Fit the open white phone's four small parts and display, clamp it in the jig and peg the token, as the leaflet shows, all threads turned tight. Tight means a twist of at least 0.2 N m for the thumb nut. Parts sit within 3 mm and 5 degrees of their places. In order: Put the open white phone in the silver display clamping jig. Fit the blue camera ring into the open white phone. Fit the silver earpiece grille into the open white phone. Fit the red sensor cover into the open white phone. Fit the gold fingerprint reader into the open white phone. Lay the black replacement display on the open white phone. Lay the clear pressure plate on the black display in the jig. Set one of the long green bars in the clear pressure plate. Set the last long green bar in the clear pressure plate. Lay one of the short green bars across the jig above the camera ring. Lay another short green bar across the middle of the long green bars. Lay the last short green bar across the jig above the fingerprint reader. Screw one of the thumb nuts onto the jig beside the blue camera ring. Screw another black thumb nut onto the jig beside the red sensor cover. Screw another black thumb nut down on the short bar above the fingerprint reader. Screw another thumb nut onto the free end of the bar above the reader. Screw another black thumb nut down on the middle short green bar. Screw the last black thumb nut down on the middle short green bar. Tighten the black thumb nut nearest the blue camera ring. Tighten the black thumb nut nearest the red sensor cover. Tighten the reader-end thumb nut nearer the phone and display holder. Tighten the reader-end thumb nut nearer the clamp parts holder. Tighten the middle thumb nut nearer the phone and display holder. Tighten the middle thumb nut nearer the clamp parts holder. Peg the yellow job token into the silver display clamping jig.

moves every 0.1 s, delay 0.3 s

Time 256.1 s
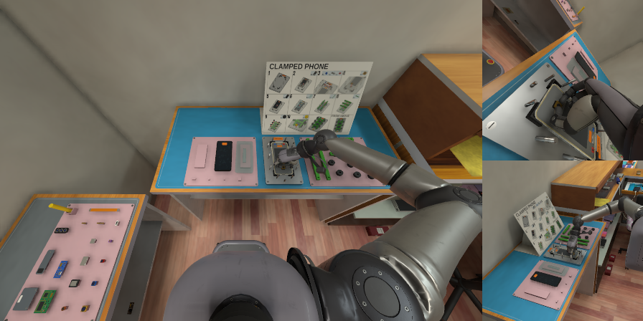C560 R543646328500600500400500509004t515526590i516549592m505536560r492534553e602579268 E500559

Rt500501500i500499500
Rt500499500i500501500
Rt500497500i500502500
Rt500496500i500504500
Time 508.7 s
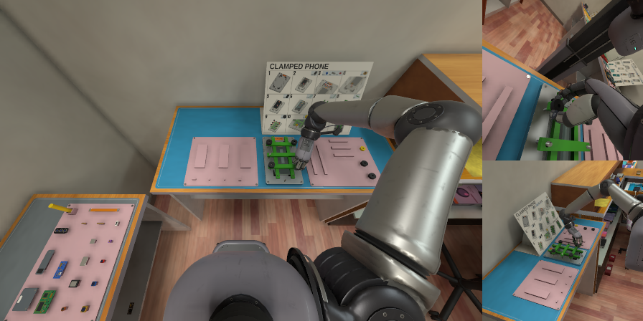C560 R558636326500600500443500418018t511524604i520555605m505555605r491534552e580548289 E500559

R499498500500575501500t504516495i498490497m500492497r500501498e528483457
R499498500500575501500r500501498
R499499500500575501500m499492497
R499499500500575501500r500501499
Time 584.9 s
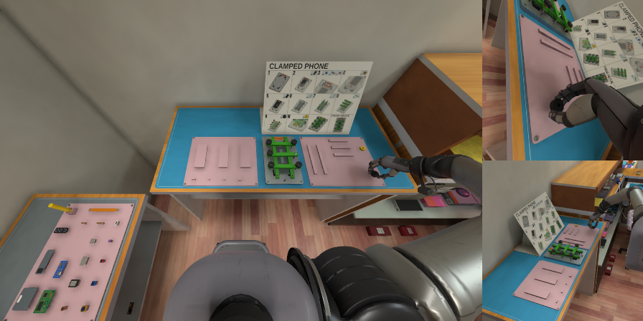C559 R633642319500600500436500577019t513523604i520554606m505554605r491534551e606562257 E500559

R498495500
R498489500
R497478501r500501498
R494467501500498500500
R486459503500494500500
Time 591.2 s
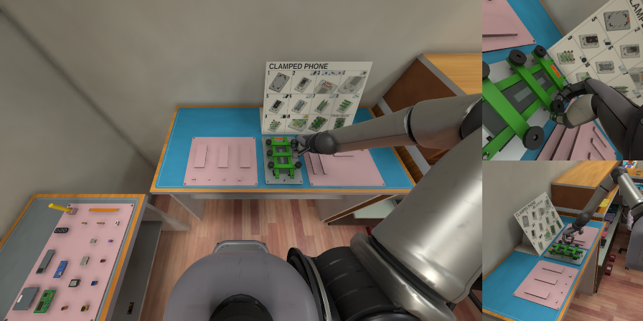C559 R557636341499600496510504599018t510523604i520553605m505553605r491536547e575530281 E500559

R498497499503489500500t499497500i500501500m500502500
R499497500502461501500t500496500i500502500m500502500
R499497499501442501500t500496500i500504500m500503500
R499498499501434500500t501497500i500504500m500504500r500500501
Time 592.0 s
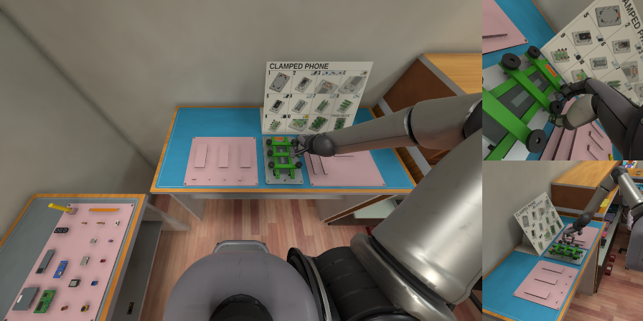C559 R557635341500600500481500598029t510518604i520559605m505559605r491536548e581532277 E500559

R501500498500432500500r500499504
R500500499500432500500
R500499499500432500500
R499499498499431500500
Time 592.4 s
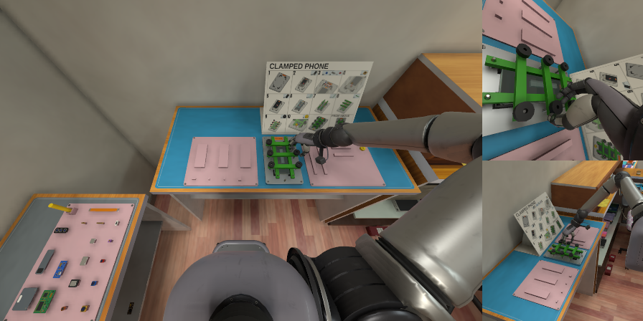C559 R557635341500600500418500557030t512518604i520560605m505560605r491534554e589542276 E500559

R499499498499431500500
R498499498499431500500
R498499499499432501500
R498499499499432500500t501504500i499496500m500496500
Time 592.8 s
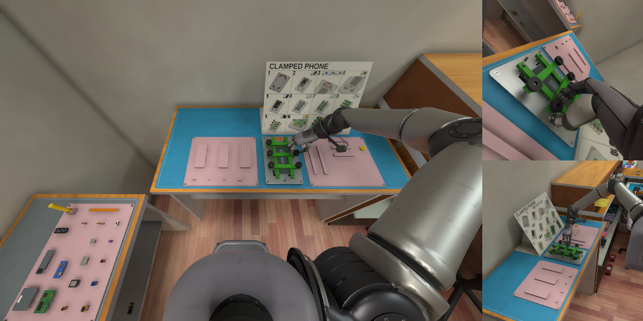C560 R558636340501600501401501483030t512518604i520560605m505560605r491534555e585551286 E500559

R498499499499432500500t501505500i499495500m500495500
R498499498499435500500i500495500m500495500
R499498499499453500500t500504500i500495500m500495500
R499498499500473500500t500499500i500499500m500499500
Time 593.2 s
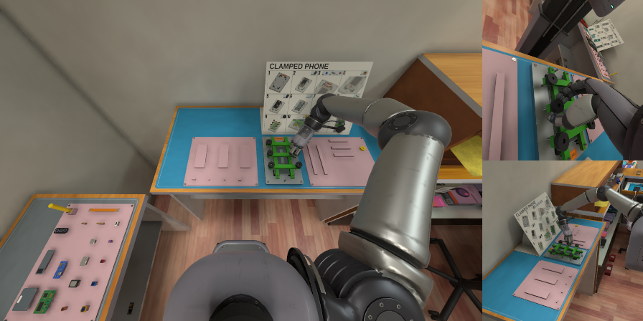C560 R558636340500600501441500420024t513521604i520557605m505558605r491534555e573557296 E500559

Rt500506499i499497499m500498499
Rt501513497i499494498m500496498r500500498
Rt501516495i499491497m500493497
Rr500500498
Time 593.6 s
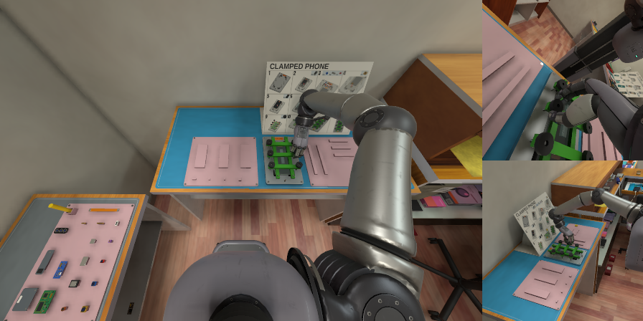C560 R558635340500600500478500402021t513522604i520556606m505555605r491534555e567558299 E500559

R499499499500513500500t501515495i499490497m500491497r500500498
R500499499500535500500r500500498
R500499499500556500500r500500498
R500499499500568500500t503515496m499492497r500500498
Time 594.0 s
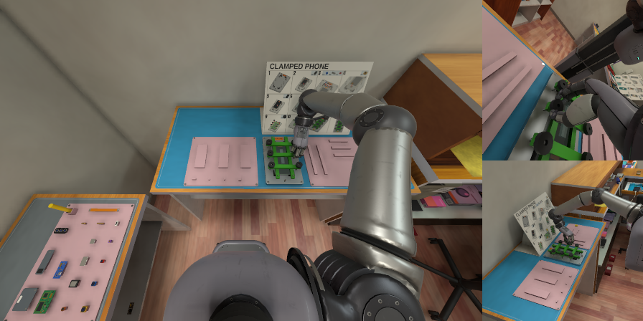C560 R558636340500600500477500403018t513524604i520555605m506554605r491534553e567558299 E500559

R500498499500573500500
R499498499500575501500r500501498
R499498499500576501500e539475460
R499498499500576501500
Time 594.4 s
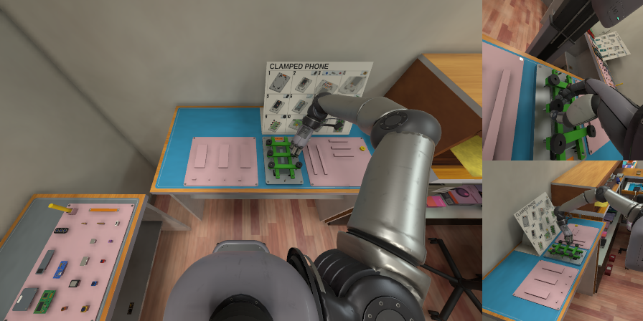C560 R558636340500600501422501438018t512524604i520555605m505554605r491534550e577555293 E500559

R499498499500576501500r500501498
R499498499500576501500
R498498499500575501500
R498498499500575501500t503516495
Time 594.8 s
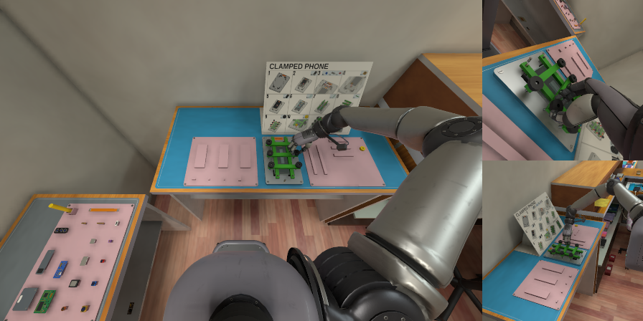C560 R557636340501600500401501517018t512524604i520554605m505554605r491535548e588547281 E500559

R498498499500574500500
R499498499501575499500e465468510
R499498499500575499500
R500498499500575499500
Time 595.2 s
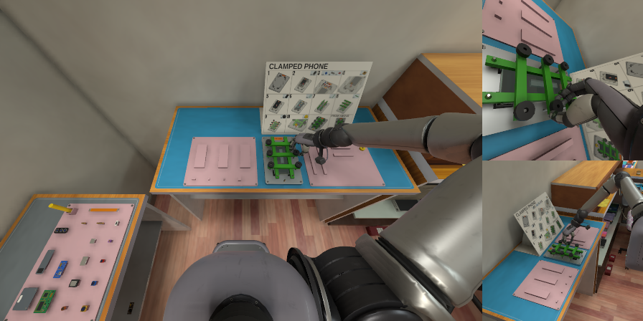C559 R557636341499600499447500585018t512523604i520554605m505553605r491536547e586537275 E500559

Rt503509498i499496499m500497499
R499498499501509499500t499500500i500499500m500499500
R499498499501469499500t500498500i500501500m500501500
R499499499500445500500t500497500i500503500m500503500
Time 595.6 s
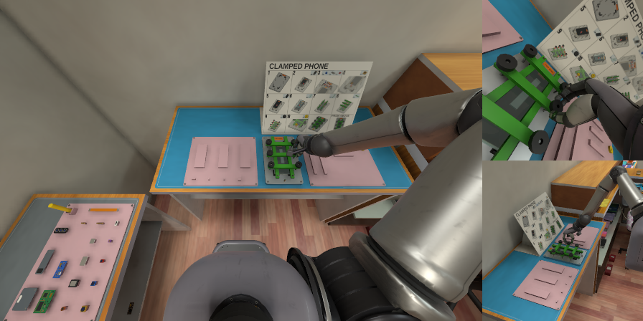C560 R558635340499600500523501597018t512523604i520554605m505553605r491536547e572529282 E500559

R499499499500436499500t500497500i500504500m500504500
R499500498500434499500t500496500i500505500m500506500r500499502
R499500499500434499500t501498500r500499504e533531490
R501500498500434500500r500499504
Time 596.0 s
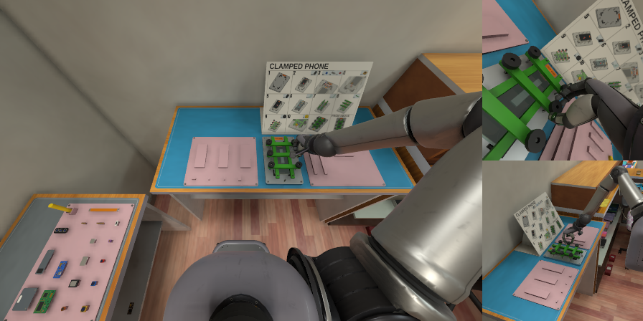C559 R557635341499600500480500598025t511519605i520557605m505556605r491536547e581532278 E500559

R501500499500434500500r500499505
R501500498500434500500r500499504e503532518
R500499498500434500500t500501500r500499504
R499499499499434500500
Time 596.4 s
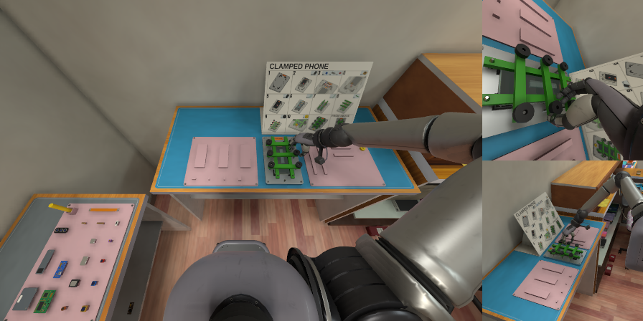C560 R557635341500600500419500559031t512517605i520560605m505561605r491535552e590542276 E500559

R498499499499434500500
R498499499499434500500
R498499498499434501500
R498499498499434501500
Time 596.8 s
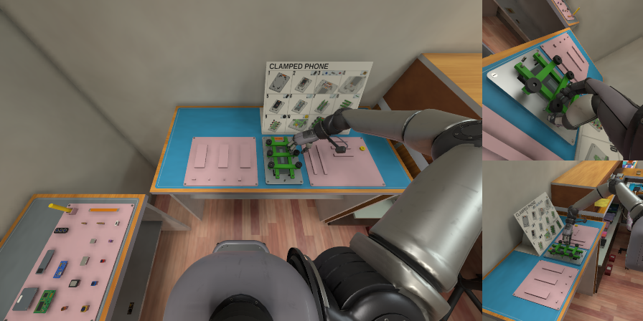C560 R558636340501600501402501479030t512518605i520560605m505561605r491534555e586551285 E500559

R498499498499434500500t500505500i500495500m500495500
R498499499500434500500
R499498499500445500500t500505500i500495500m500495500
R499499499500465500500t500505500i500495500m500495500
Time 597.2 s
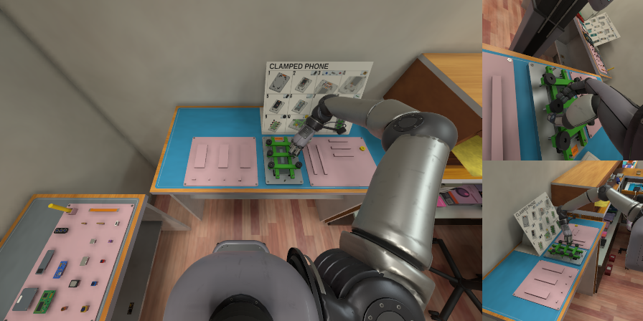C560 R558636340500600500435500424028t512519605i520559605m505560605r491534556e574557295 E500559

Rt500499500i500499500m500495500
R500499499500494500500t500503499i499497499m500498499
R500499499t501510497i499494498m500497498r500500498
Rt502517495i499492498m500495497
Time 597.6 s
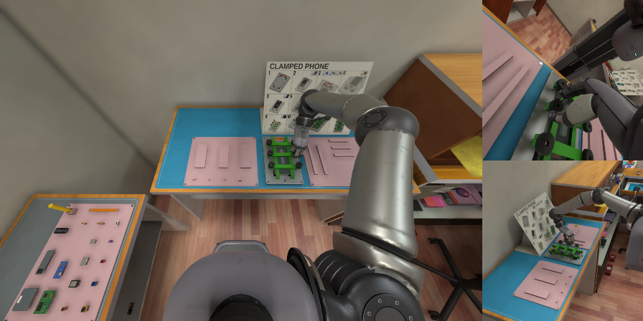C560 R558635340499600500478500402021t512522605i520556606m505554606r491534556e567558299 E500559

Rt501514496i499493498r500500497
R500499499500504499500t501515496i499492498m500494498
R500499499500524499500t502515495i498491497m500493497r500500498
R500499499500546500500t502516495r500500498
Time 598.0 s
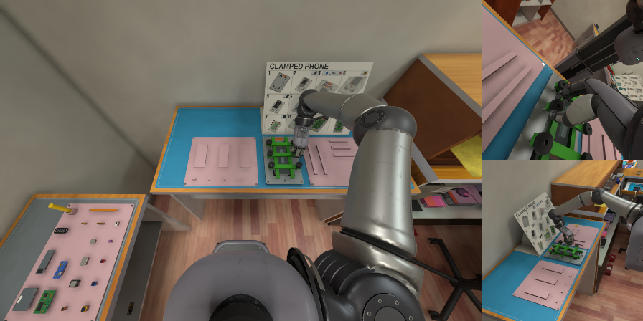C560 R558636340499600500479500402018t512524604i520555605m505554605r491534553e567558299 E500559

R500499499500564500500r500500498
R500498499500571500500r500500498
R499498499500574500500r500501498
R499498499500575501500r500501498
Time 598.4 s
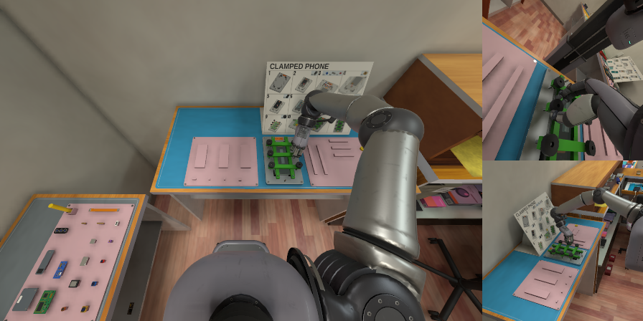C560 R558636340500600500444500417018t511524604i520555605m505554605r491534551e573557297 E500559

R499498499501576501500
R499498499501576501500
R498498499500576501500t504515495r500501499
R498498499500576501500
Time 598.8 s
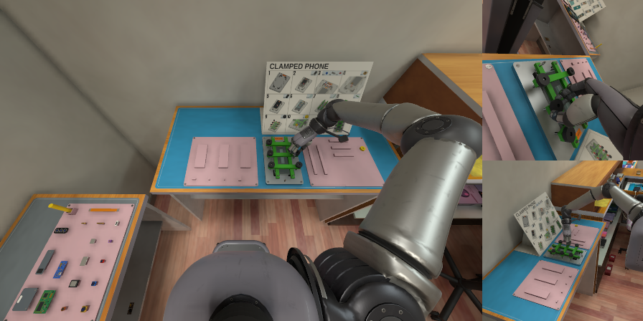C560 R558636340501600500401501485018t511524604i520555605m505554605r491535549e586551285 E500559

R498498499500575501500
R498498499501575501500
R498498499501575500500e465462508
R499498499501575499500
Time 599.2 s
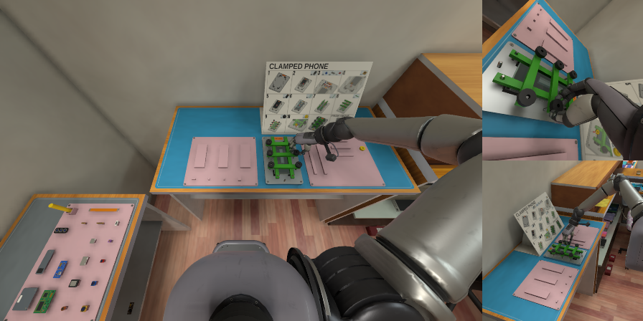C559 R557636340500600499423500564018t512524604i520554605m505553605r491536548e590542275 E500559

R499498499500575499500e443471526
R499498499500567499500t503513497i500495499m500496499r500501499
R499498499500531499500t501504499i500498499m500499499r500500499
R499498499500488499500t500499500i500501500m500501500r500499500
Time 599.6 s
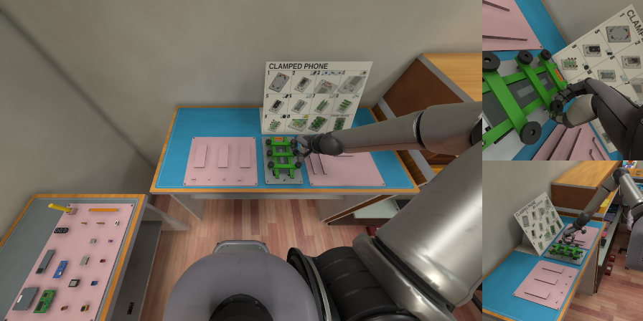C559 R557636340499600500496500600018t511523604i519554605m505553605r491536548e577530279 E500559

R499498500500455500500t500498500i499502500m500502500r500499501
R499498499500439500500t500497500i499503500m500503500r500500501
R499499499500435500500t500497500i500504500m500504500
R499500499500434499500t500497500
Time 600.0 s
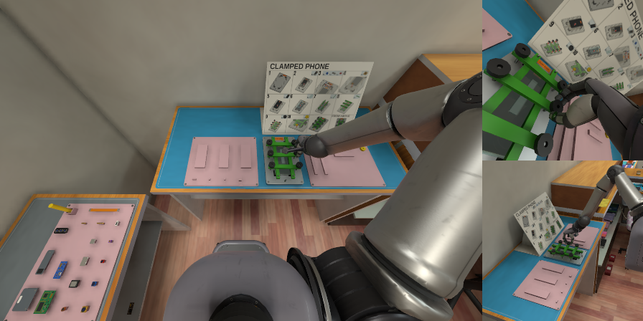C560 R558635340500600500507500600022t511521604i520555605m505555605r491535547e575529280 E500559

R500500499500434499500e533536491
R501500498501434499500
R501500498500434500500t501500500m500501500r500499502e510535512
R501500498500434500500i500501500r500499504
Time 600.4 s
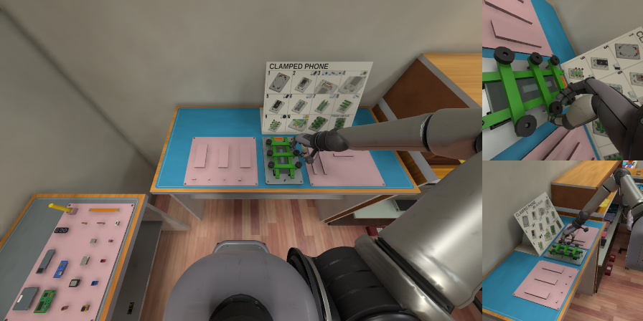C560 R557635341500600500431500573029t511518604i520559605m505559605r491535548e588538275 E500559

R500499499499434500500m500501500r500499505
R499499499499434501500i500501500m500501500r500499505
R498499498499434501500
R498499498499434501500
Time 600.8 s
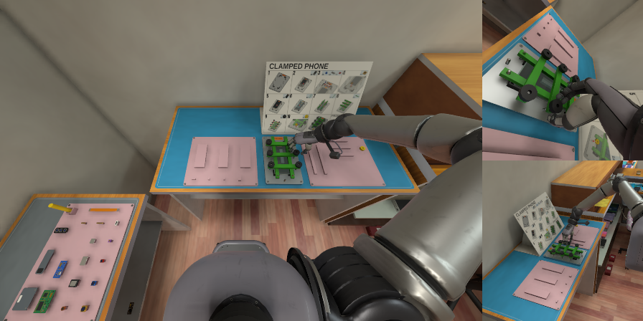C560 R558635341501600501400501507030t512518604i520560605m505560605r491534552e589549280 E500559

R498499498500434500500r500500501
R498499499500434500500t501504500i500497500m500496500
R498499499500434500500t500505500i500496500
R498499499499437500500t500505500i500496500m500495500
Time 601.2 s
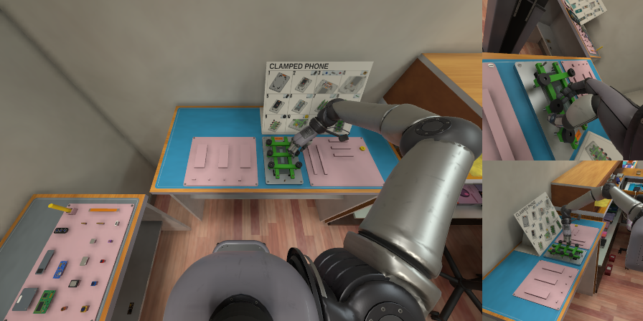C560 R558635340500600500416500445030t512518604i520560605m505560605r491534555e580556292 E500559

R499499499499454500500t500504500i500496500m500495500
Rt500499500i500496500m500495500
Rt500502500i500499500m500499500
R500499499t501509498i499497499m500498499r500500499
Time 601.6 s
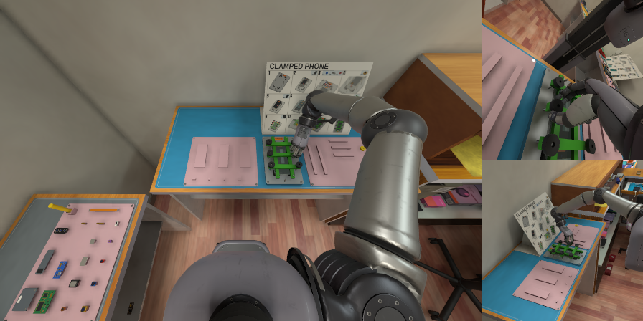C560 R557635340500600500471500404022t513522605i520556605m505555605r491534555e569558299 E500559

Rt502516495i499494498m500495497r500500497
Rt502517495i499493498m500493497
R499499499500512500500t502517495i499491498m500492497
R500499498501534500500t502516495r500500498
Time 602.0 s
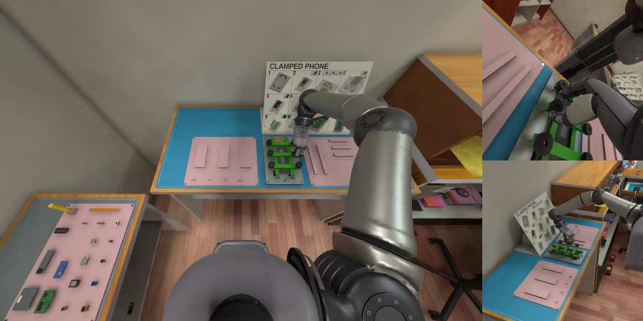C560 R557635340500600500479500402018t512524604i520555605m505554605r491534553e567558299 E500559

R500499498501556500500r500500498
R500498498500569500500r500500498
R500498499500573500500r500501498
R499498499499575500500
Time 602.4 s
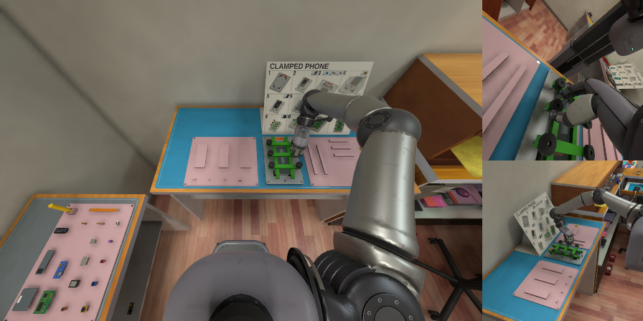C560 R558636340500600501452501412018t512524604i520555605m505554605r491534551e572558297 E500559

R499498499500575501500r500501498
R499498499500576501500
R499498499501576501500
R498498499500576501500t504516495i499491497r500501499
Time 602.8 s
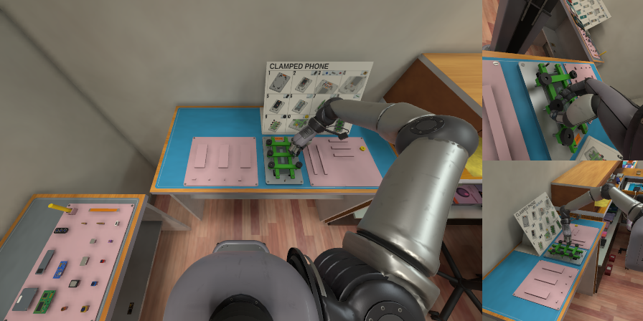C560 R558636340501600500403501475018t511524604i520555606m505554605r491535549e585553287 E500559

R498498499501575501500
R497498499501575501500
R498498499501574501500
R498498499500575500500e454460516
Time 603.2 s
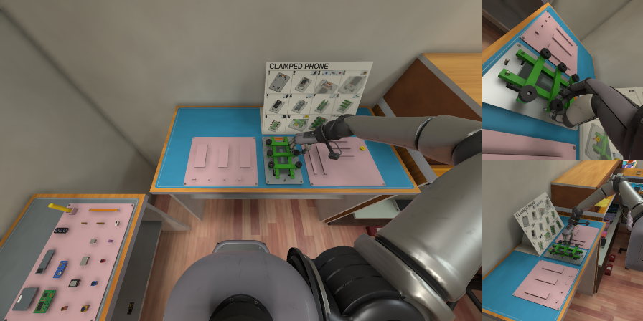C559 R557636341500600500417501556018t512524604i520554605m505554605r491536548e591544275 E500559

R499498499500575500500
R499498499500575499500
R499499499500562498500t502509498i499497499m500497499
R499499499500540498500t499500500i500499500m500499500
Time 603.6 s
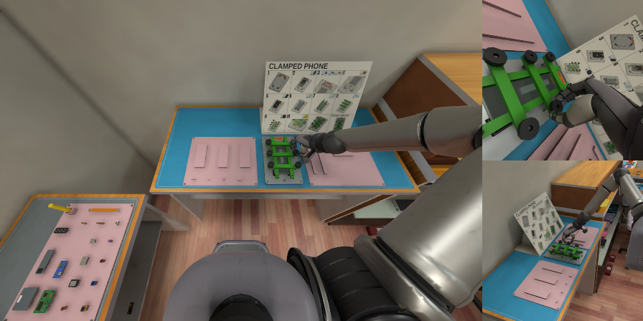C559 R557636341499600500486500599018t511523604i520554605m505553605r491536547e579531278 E500559

R499500499500508499500t500498500i500501500m500501500
R499500500500476500500t500497500i500502500m500503500
R499500499500452500500t501497500i500504500m500504500
R499499499500439500500t501496500i500504500m500504500
